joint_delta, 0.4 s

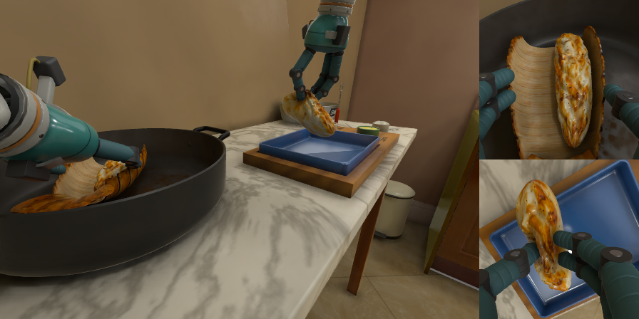R joints 70 112 -62 105 -79 74 -52, 400 -531 1048, 23 -9 -97, -42 -91 -1, 13, tips 0 -26 144, 12 2 146, -12 5 146. L joints 67 21 -58 103 17 -68 138, 529 -128 962, 70 -46 -54, -60 -80 -9, 85, tips 0 52 145, 12 -50 147, -12 -51 147. Torso joints 478. Base. Head -46 20. Camera 173 -67 1073, 65 -67 -34, -72 -70 0

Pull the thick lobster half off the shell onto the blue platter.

R437515445477501384435488t500524491i500481489m500482490 L499500501500502502501485t500498500i500500500m500507500 B500500500
